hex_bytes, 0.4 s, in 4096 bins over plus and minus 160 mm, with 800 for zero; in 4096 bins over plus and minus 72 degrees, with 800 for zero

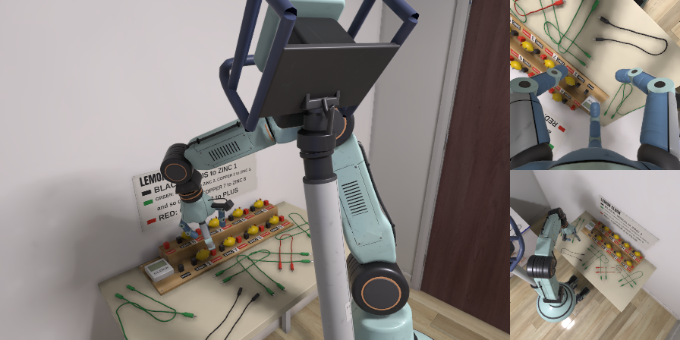R -150 454 735, 15 95 27, -66 30 -69, 75, tips 0 -53 146, 36 21 143, -36 21 143. Base. Camera 697, -1 34 94, 100 4 0

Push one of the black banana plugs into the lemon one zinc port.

8C181EA6D898774753B748008BF77E7597997A68A77997A6800800800
